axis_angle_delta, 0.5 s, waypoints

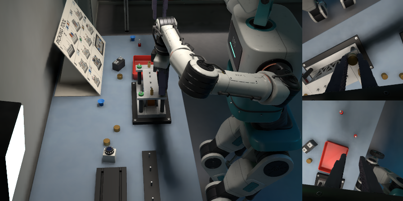R 399 -360 228, 0 0 -100, -98 -20 0, 32. L 392 54 147, 0 0 -100, 28 96 0, 24. Base. Camera 453 1086 981, -1 -76 -65, -100 0 2

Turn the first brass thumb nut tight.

right position: 0.0 0.0 0.1
left position: 0.0 0.0 0.0; rotation: 0.00 0.00 -1.00 67.4; gripper: 0.0
base: 0.0 0.0 0.0
